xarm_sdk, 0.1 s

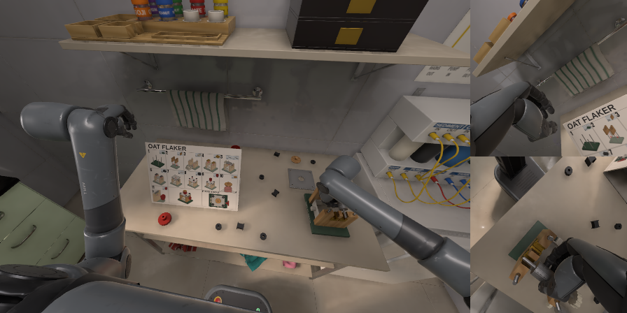R 507 -355 136, 12 -77 -63, 2 64 -77, 23, tips 17 25 123, 25 66 125, 6 65 125, -14 43 56. L 499 421 406, 32 10 -94, -91 -24 -34, 14, tips 16 -31 123, 25 -62 124, 6 -62 124, -13 -40 66. Base. Camera 129 12 739, 68 11 -73, 16 -99 0
right.set_servo_cartesian([507.0, -354.6, 135.5, -129.2, 5.3, -175.2])
right.set_gripper_position(208)
right.move_thumb(16.8, 25.4, 123.4)
right.move_index(25.2, 65.6, 124.9)
right.move_middle(5.6, 65.2, 124.6)
right.move_ring(-13.6, 43.1, 56.2)
left.set_servo_cartesian([498.8, 420.5, 406.4, -160.2, 0.9, -75.1])
left.set_gripper_position(125)
left.move_thumb(16.2, -31.4, 123.4)
left.move_index(24.9, -62.1, 124.3)
left.move_middle(5.6, -62.0, 123.9)
left.move_ring(-13.1, -40.0, 66.2)
base.move(0.0, 0.0, 0.0)

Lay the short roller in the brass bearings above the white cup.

right.set_servo_cartesian([505.5, -353.1, 129.7, -129.2, 5.5, -175.1])
right.set_gripper_position(76)
right.move_thumb(22.8, 63.2, 107.4)
right.move_index(23.2, 43.4, 116.8)
right.move_middle(5.6, 46.2, 115.5)
right.move_ring(-13.5, 43.2, 56.2)
left.set_servo_cartesian([498.4, 420.9, 406.4, -160.2, 0.8, -75.1])
left.set_gripper_position(127)
left.move_thumb(16.3, -30.6, 123.5)
left.move_index(25.2, -62.1, 124.3)
left.move_middle(5.6, -61.5, 123.9)
left.move_ring(-13.2, -39.9, 66.0)
base.move(-0.1, 0.0, 0.0)
